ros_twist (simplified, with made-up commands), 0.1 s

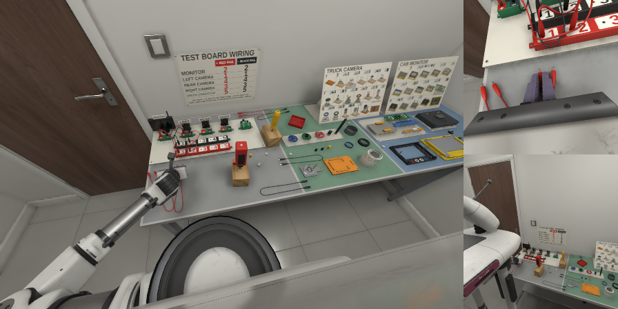R 697 162 15, 74 4 -67, 5 -100 0, 8. Base. Head -11 52. Camera 243 -15 655, 60 -12 -79, -20 -98 0

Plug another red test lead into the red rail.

twist: {linear: {x: 0.005, y: -0.001, z: 0.060}, angular: {x: 0.00, y: 0.00, z: 0.00}}
gripper: {position: 0.000}
cmd_vel: {linear: {x: 0.000, y: 0.000}, angular: {z: 0.00}}
head: {pan: 0.00, tilt: 0.00}
